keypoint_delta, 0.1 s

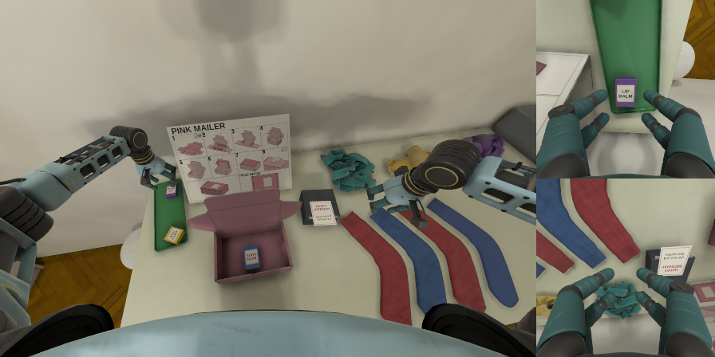R 319 478 254, 0 98 17, -100 0 1, 28, tips 19 -22 131, 19 22 131, -19 22 131, -19 -22 131. L -394 598 410, 0 100 0, -98 0 -22, 46, tips 19 31 131, 19 -31 131, -19 -31 131, -19 31 131. Base. Head 0 54. Camera 1464, 0 81 58, 100 0 0

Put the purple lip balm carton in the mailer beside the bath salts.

R500500500505500500496500500i500500500m500500500r500500500 L500515501500499501500499500t500500500i500500500m500500500r500499500 B500500500
